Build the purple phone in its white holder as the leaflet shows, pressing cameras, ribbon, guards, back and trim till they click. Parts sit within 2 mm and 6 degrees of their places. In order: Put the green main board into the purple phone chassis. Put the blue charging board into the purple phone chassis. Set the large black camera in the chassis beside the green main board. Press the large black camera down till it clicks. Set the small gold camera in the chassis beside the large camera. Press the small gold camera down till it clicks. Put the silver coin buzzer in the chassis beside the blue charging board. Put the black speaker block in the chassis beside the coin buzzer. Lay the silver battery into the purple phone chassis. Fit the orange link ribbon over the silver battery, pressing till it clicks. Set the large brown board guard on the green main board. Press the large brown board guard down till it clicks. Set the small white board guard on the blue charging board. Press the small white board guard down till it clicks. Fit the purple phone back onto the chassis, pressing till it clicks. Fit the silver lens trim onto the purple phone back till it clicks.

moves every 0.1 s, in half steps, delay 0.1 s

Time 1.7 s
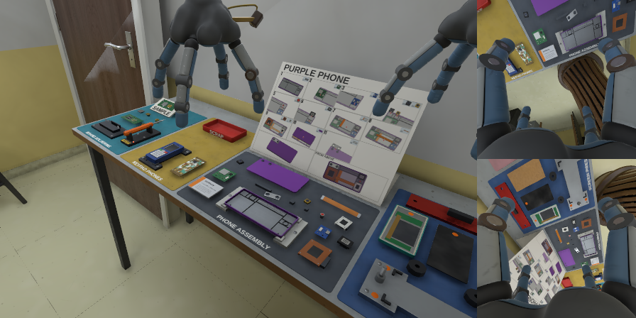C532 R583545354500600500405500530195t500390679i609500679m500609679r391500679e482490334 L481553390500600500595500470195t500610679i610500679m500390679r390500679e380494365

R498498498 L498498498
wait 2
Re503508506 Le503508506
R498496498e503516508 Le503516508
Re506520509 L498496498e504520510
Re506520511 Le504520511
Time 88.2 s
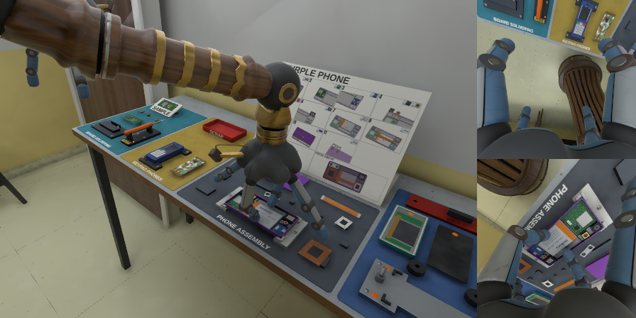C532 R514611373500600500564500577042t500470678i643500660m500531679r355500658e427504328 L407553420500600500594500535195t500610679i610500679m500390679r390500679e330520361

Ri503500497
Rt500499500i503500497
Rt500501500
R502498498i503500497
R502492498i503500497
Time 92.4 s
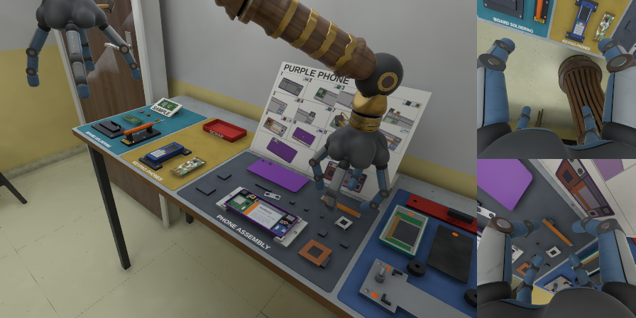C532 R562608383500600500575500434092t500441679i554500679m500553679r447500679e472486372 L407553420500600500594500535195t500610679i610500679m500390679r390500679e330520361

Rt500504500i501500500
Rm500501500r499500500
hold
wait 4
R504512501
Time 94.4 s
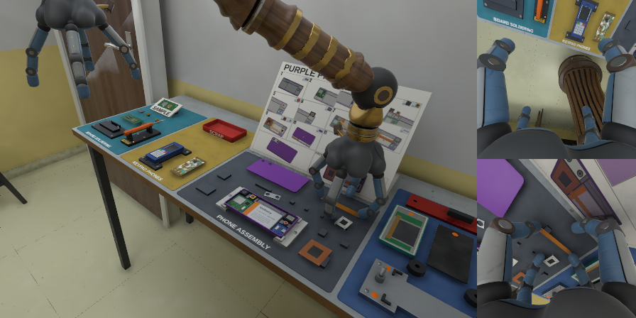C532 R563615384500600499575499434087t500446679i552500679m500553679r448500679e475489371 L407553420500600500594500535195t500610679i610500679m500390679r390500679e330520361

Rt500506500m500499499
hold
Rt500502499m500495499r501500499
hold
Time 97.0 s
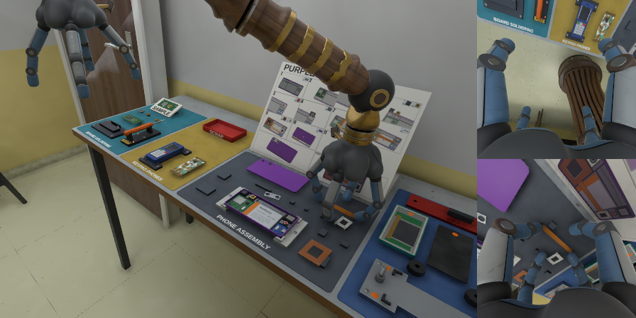C532 R561615382501600499575499434081t500449679i547500679m500550679r454500678e472490370 L407553420500600500594500535195t500610679i610500679m500390679r390500679e330520361

Rt500498500i505500500m500503500r494500501
Rt500496500i507500500m500505500r492500501
Ri506500500
hold
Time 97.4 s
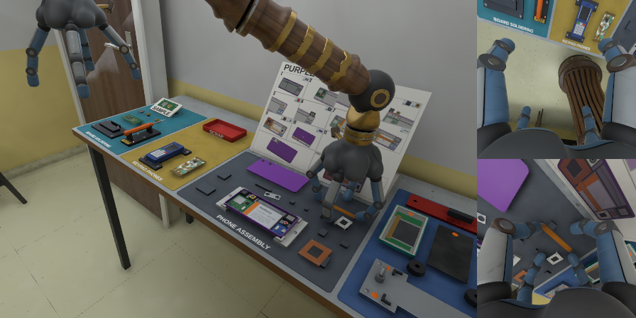C532 R561615382501600499575499434086t500447679i551500679m500552679r449500679e473490370 L407553420500600500594500535195t500610679i610500679m500390679r390500679e330520361

hold
hold
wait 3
R503498504498502502500
R505498507497504505500
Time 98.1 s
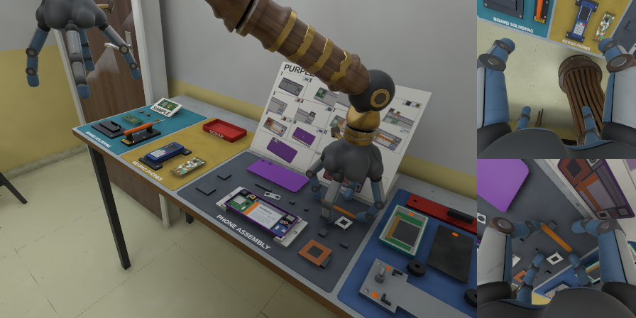C532 R561615382500600499575499433090t500445679i554500679m500555679r446500679e473490370 L407553420500600500594500535195t500610679i610500679m500390679r390500679e330520361

R505500507
R503504504
hold
hold
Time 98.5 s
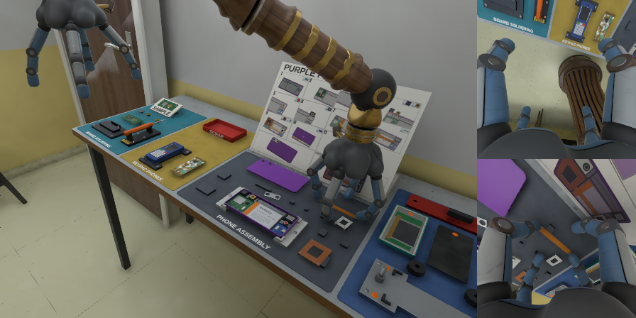C532 R561615383499600498573499432090t500445679i553500678m500555679r446500679e475489371 L407553420500600500594500535195t500610679i610500679m500390679r390500679e330520361

Ri502499501
Rt500505500i496499500m500495500r506500499
hold
Rt500505500r505500500
Rt500504500i496500500m500495500r504500500
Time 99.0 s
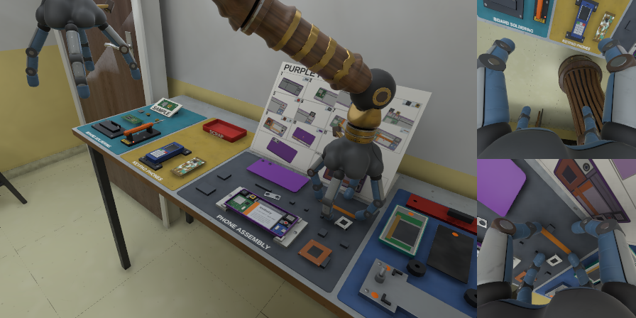C532 R561615383499600498573499432083t500449679i553500679m500551679r450500678e475489371 L407553420500600500594500535195t500610679i610500679m500390679r390500679e330520361

Rt500499500i496500500m500500501
Rt500499500i496500500
Rt500502500i499500500m500497499
hold
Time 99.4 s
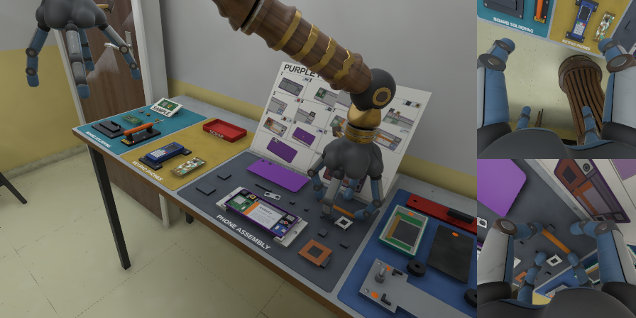C532 R561615383499600498574499432081t500450679i549500679m500551679r453500679e475489371 L407553420500600500594500535195t500610679i610500679m500390679r390500679e330520361

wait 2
R500492498
R497480496
R481472493
R459472487
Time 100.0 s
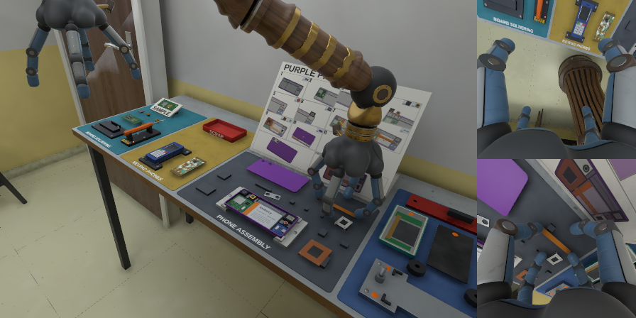C532 R561613383499600498573500432081t500450679i549500679m500551679r454500678e474488371 L407553420500600500594500535195t500610679i610500679m500390679r390500679e330520361

R434478481500498500500e436478495
R413486477e423478487
R404494472502498500500e415480478
R402500473502496500500e416482472
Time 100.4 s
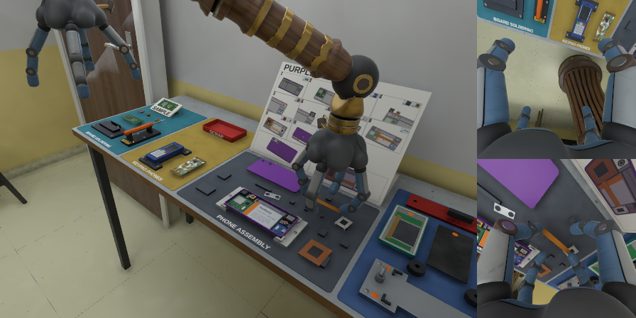C532 R547609380499600498574500433081t500450679i549500679m500551679r454500678e460484370 L407553420500600500594500535195t500610679i610500679m500390679r390500679e330520361

R402502473
R404500474500498500500
R412500475500498500500
R423500477500498500500
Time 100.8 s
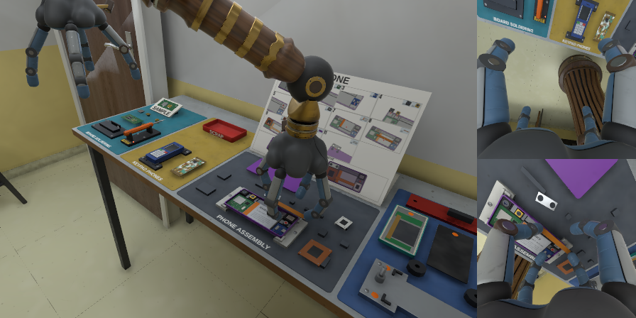C532 R526609374500600500575500434081t500450679i549500679m500550679r454500678e441479362 L407553420500600500594500535195t500610679i610500679m500390679r390500679e330520361

R444500483
R466500490
R485500495
hold
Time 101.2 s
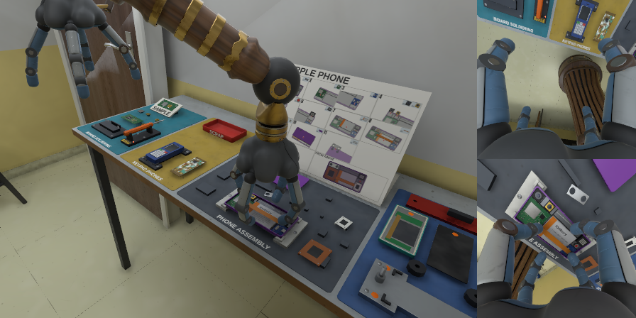C532 R513609371501600500576500435081t500450679i549500679m500550679r454500678e430476356 L407553420500600500594500535195t500610679i610500679m500390679r390500679e330520361

hold
R502498498
hold
hold
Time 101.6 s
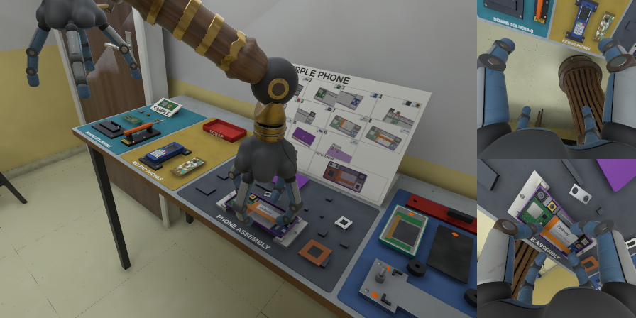C532 R512609371500600500576500435081t500450679i549500679m500550679r454500678e430476356 L407553420500600500594500535195t500610679i610500679m500390679r390500679e330520361

hold
hold
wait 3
R499508496504498499500
R499514496506496497500
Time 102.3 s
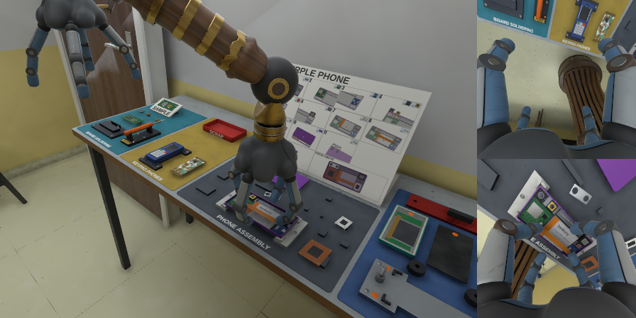C532 R512609371500600500576500435081t500450679i549500679m500550679r454500678e430476356 L407553420500600500594500535195t500610679i610500679m500390679r390500679e330520361

R501516496
R501516496
R502518498
R500524498
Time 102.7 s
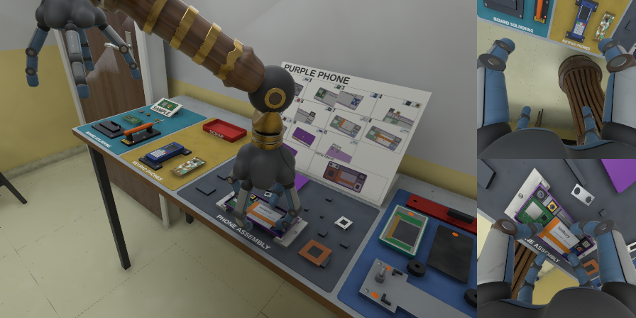C532 R512612371502600502577500436081t500450679i549500679m500550679r454500678e429478354 L407553420500600500594500535195t500610679i610500679m500390679r390500679e330520361

R502530498
R502536498
R500536498
hold
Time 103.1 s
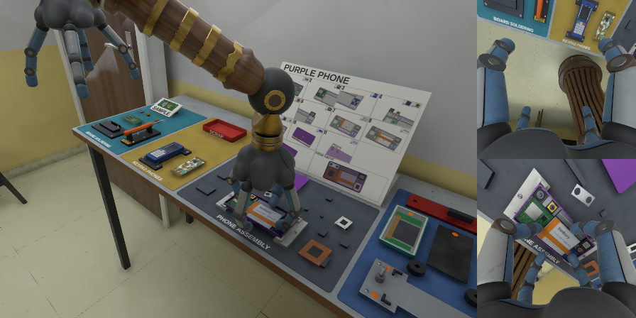C532 R512613371502600503577500436081t500450678i549500679m500551677r454500678e430479354 L407553419500600500594500535195t500610679i610500679m500390679r390500679e330520361

hold
hold
hold
R499524496r501500500
R499514496i499500500m501496502
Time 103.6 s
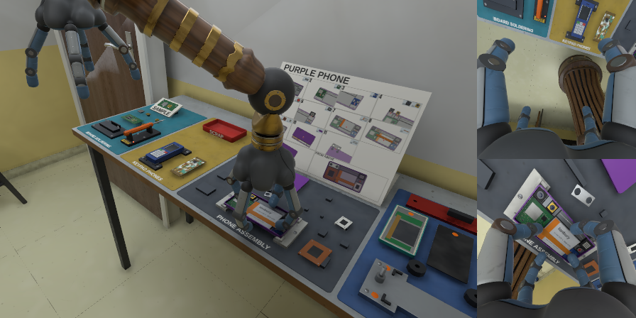C532 R512613371501600503577501436081t500450678i549500679m500551677r454500678e430479354 L407553420500600500594500535195t500610679i610500679m500390679r390500679e331520361

R501504496t500503500
R501496496m500496501
R500496498t500501500i501500500m500498500r499500500
R500496498t500499500i503500500m500501500r495500500
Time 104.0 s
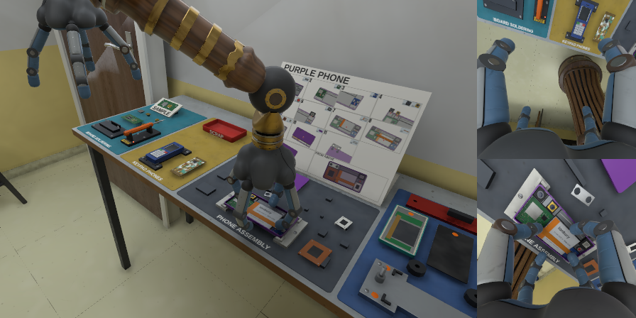C532 R512612371501600502577500436081t500450679i548500678m500550679r454500678e430479354 L408553420500600500594500535195t500610679i610500679m500390679r390500679e330520361

Rt500497500i505500500m500503500r492500500
Rm500503500
Rt500498500
R502498498
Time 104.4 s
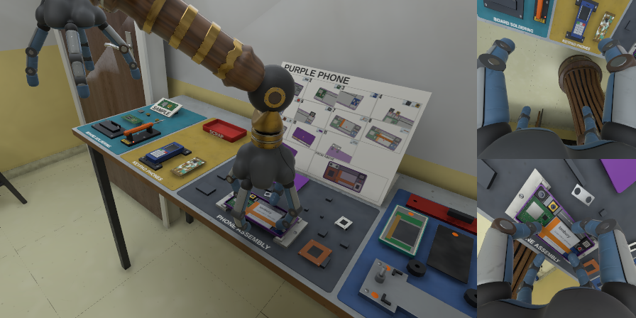C532 R512612371501600502577500436086t500447679i553500679m500553679r447500679e429478354 L407553420500600500594500535195t500610679i610500679m500390679r390500679e330520361

R502490498
R502482498
R502480498498500502500
R502484498496500503500
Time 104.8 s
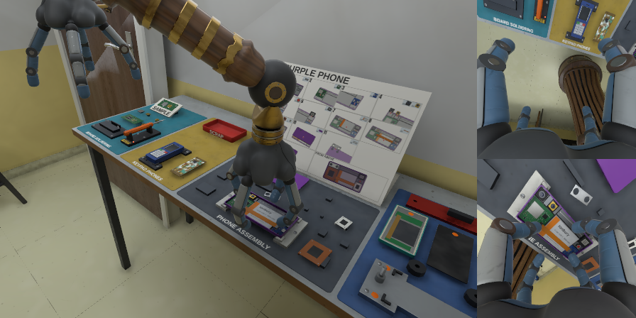C532 R512609371501600502577500436087t500447679i553500679m500553679r446500679e429477355 L407553420500600500594500535195t500610679i610500679m500390679r390500679e330520361

R502492498496500503500
hold
hold
hold
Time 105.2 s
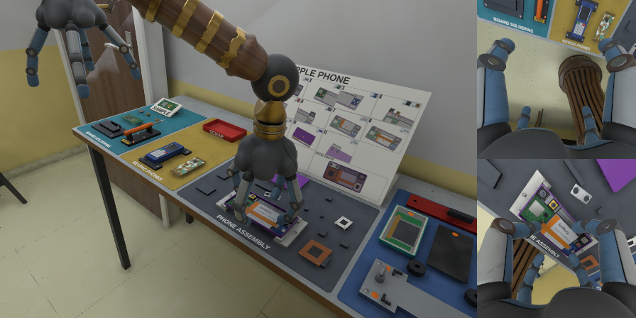C532 R512607371500600500577500436087t500447679i553500679m500553679r446500679e429475356 L407553420500600500594500535195t500610679i610500679m500390679r390500679e330520361

hold
hold
hold
R500500500
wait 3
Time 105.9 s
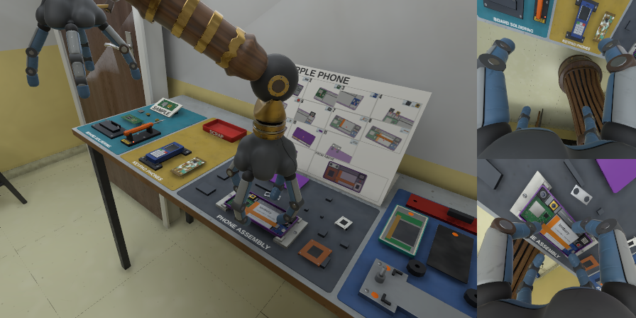C532 R512608371500600500577500436087t500447679i553500679m500553679r446500679e429475356 L407553420500600500594500535195t500610679i610500679m500390679r390500679e330520361

Rt500497501i505500502m500503501r495500502
Rt500483504i524500504m500517504r476500504
Rt500467504i556500499m500536504r444500499
Rt500454499i570500487m500547499r430500487
Rt500463496i555500482m500538496r445500482
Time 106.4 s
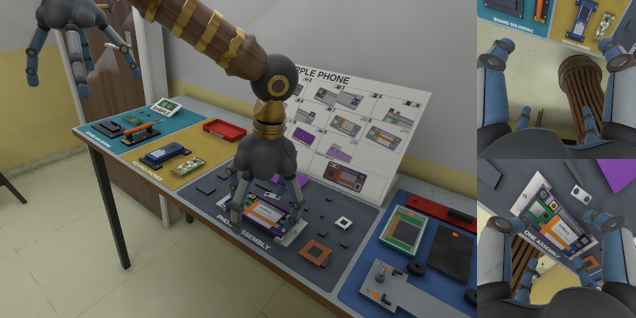C532 R512608371500600500577500436140t500420684i594500682m500580684r406500682e429475356 L407553420500600500594500535195t500610679i610500679m500390679r390500679e330520361

Ri531500484r469500484
Rt500492498i516500489r484500489
Ri510500492r489500492
Ri507500495
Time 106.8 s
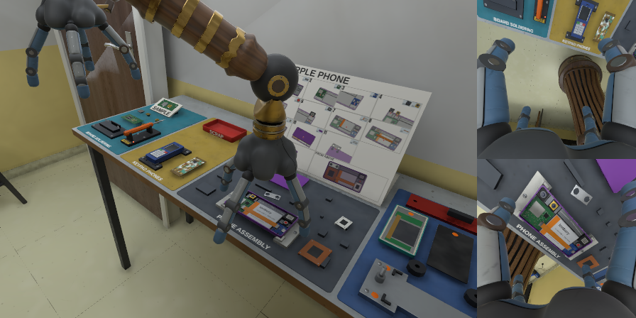C532 R512608371500600500577500436195t500390679i639500663m500609679r361500663e429475356 L407553420500600500594500535195t500610679i610500679m500390679r390500679e330520361

Ri505500497r495500496
R503500495500496500500t500507500i504500497m500495500
R507498491500490500500t500513500m500490500
R512498488500484500500m500490499r499500499
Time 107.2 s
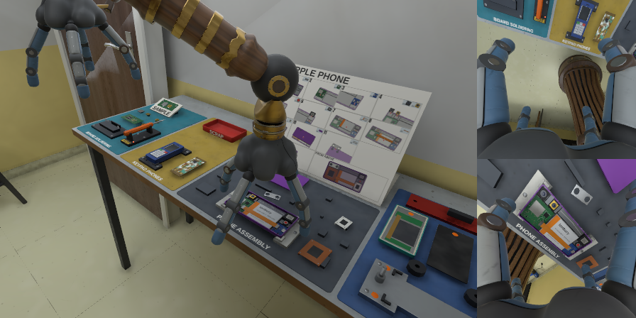C532 R512608370500600500579500438191t500395679i646500658m500605680r355500658e429476356 L407553420500600500594500535195t500610679i610500679m500390679r390500679e330520361

R518498485500476500500t500508499m500490499
R523500480500468500500t500506500m500490500
R524500477500464500500t500505500m500489500
R526498475502462500500t500506500m500488500
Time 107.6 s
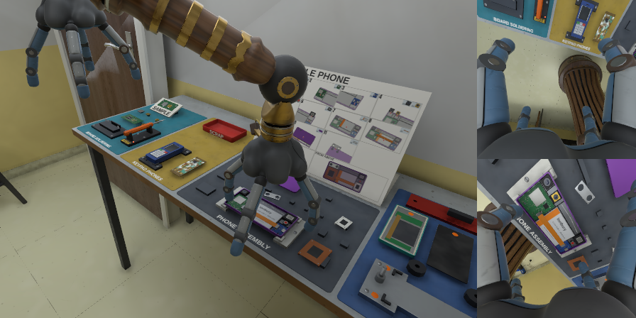C532 R516607367500600500590500456165t500407679i646500657m500591679r354500658e429481352 L407553420500600500594500535195t500610679i610500679m500390679r390500679e330520361

R526498475502458500500t500507500m500489500
R528500475500456500500t500507500m500489500
R528498475500458500500t500508500m500488500
R530498474500458500500t500508500m500488500
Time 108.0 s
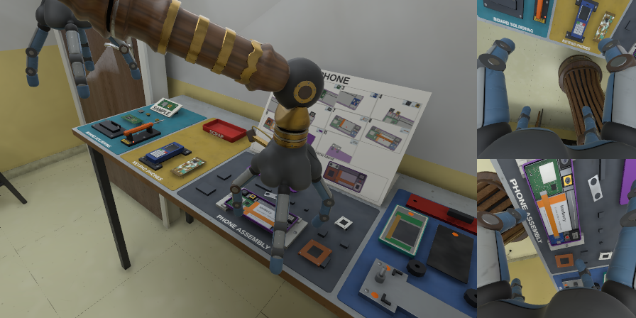C532 R522607362501600500599499487142t500415679i646500657m500577679r354500657e429491345 L407553420500600500594500535195t500610679i610500679m500390679r390500679e330520361

R528500475500458500500t500508500m500488500
R528500475500458500500t500508500m500488500
R528498475502458500500t500508500m500488500
R530498472502458500500t500508500m500488500
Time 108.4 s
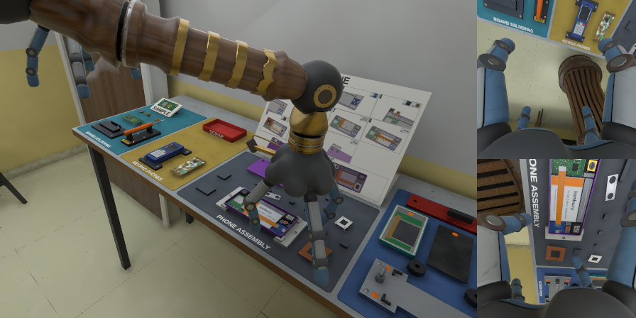C532 R527607357501600500598499519117t500426679i646500657m500562679r354500657e431501337 L407553420500600500594500535195t500610679i610500679m500390679r390500679e330520361

R530498474500456500500t500511500m500488500
R528498475500458500500t500512500m500487500
R526500475500460500500t500512500m500487500
R524500477500464500500t500512500m500487500
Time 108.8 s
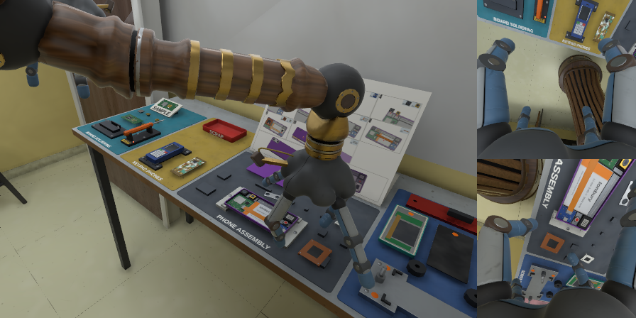C532 R534606352501600500586499550088t500440679i646500657m500547679r354500657e434511328 L407553420500600500594500535195t500610679i610500679m500390679r390500679e330520361

R521498480500468500500t500512500m500487500
R517498483500474502500t500513500m500489500
R514500487502482502500t500513500m500494500
R509500492502490500500t500513500m500496500
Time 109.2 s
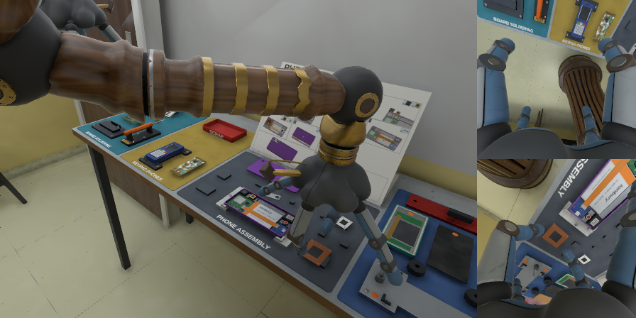C532 R538606349501600501573499569057t500456679i646500657m500533679r354500657e438518321 L407553420500600500594500535195t500610679i610500679m500390679r390500679e330520361

R505500495500496500500t500509500m500498499
Rt500501499i497500503m500496498r503500502
R500500498500500500500t500502500i499500500m500499500r499500500
Rt500502499m500498499r499500500
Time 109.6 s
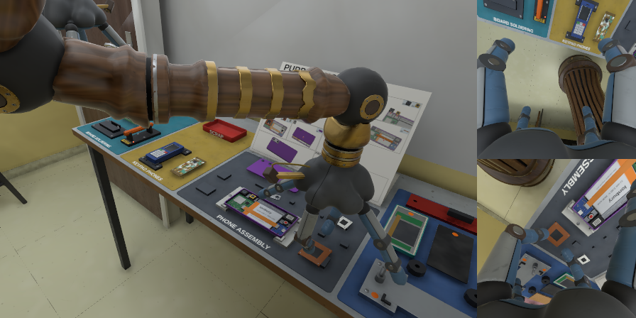C532 R539606348501600501570499571044t500465679i646500658m500529678r356500659e439519320 L407553420500600500594500535195t500610679i610500679m500390679r390500679e330520361

Rt500504499i498500501m500498499r502500502
Ri500499500r505500505
Ri501500499
hold
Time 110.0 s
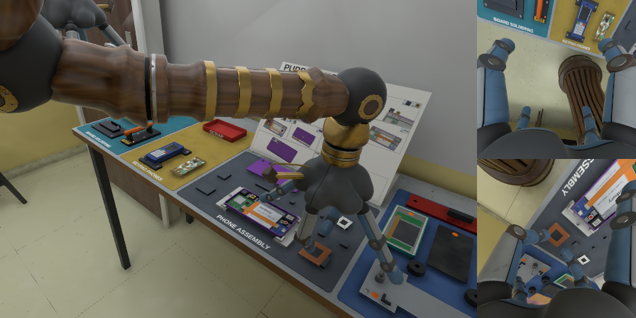C532 R538606348501600501570499571039t500469678i639500664m500527678r359500662e439519320 L407553420500600500594500535195t500610679i610500679m500390679r390500679e330520361

Ri502500498
hold
Rr501500500
Ri504500497
Rr502500502
R502506498r503500502
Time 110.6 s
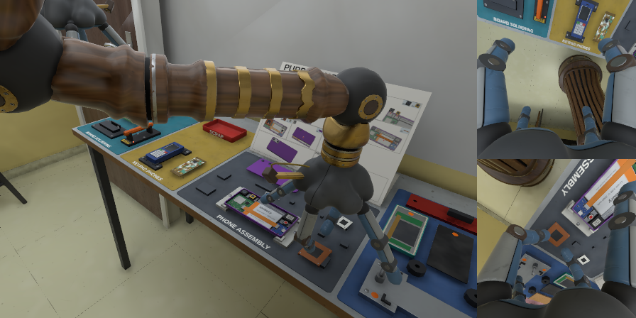C532 R538606348501600501570499571038t500469678i637500665m500527677r360500663e439519320 L407553420500600500594500535195t500610679i610500679m500390679r390500679e330520361

R502520498i502500498r503500502
R504528497502500498500t500499500i501500499m500500501r499500499
R502526498
R502522498i503500497r492500494
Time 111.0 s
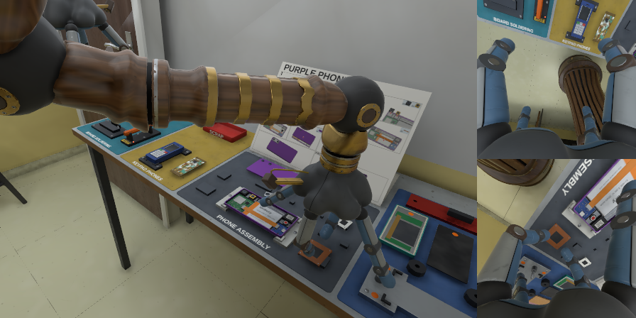C532 R539610348501600501570498571039t500469678i639500664m500527678r366500668e440519319 L407553420500600500594500535195t500610679i610500679m500390679r390500679e330520361

R502518498t500500501i508500493m500503501r490500491
R502514498t500499501i507500494m500500499r493500493
Ri505500495r497500497
Rt500502500i505500496m500502500r497500498
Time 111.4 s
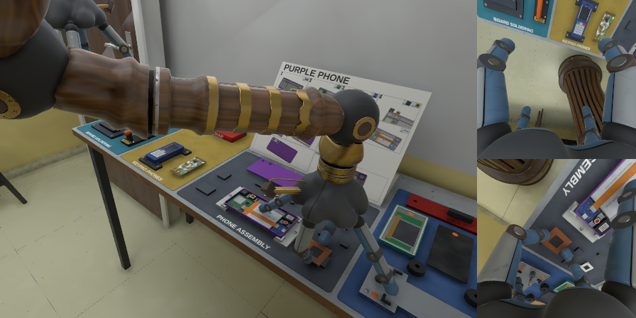C532 R539614348502600501570498571041t500468679i642500661m500529679r357500660e440520319 L407553420500600500594500535195t500610679i610500679m500390679r390500679e330520361

Rt500500501m500499501
Rt500499500m500497501
Ri503500497
Rm500495500
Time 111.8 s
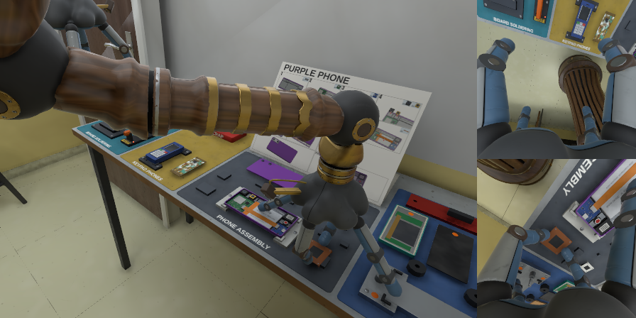C532 R539614348502600501570498571040t500468679i644500660m500528679r354500657e440520319 L407553420500600500594500535195t500610679i610500679m500390679r390500679e330520361

Rt500502500m500498499r501500501
Ri501500499r502500502
Ri501500499r503500502
Rt500502499m500498499
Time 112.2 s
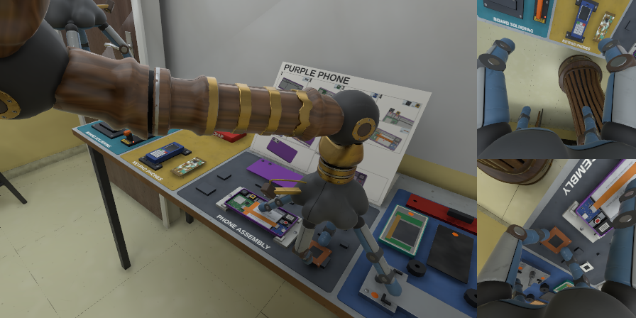C532 R539614348502600501570498571039t500468679i642500661m500526679r354500658e440520319 L407553420500600500594500535195t500610679i610500679m500390679r390500679e330520361

Ri501500499r502500501
Rr502500502
hold
Rr502500502
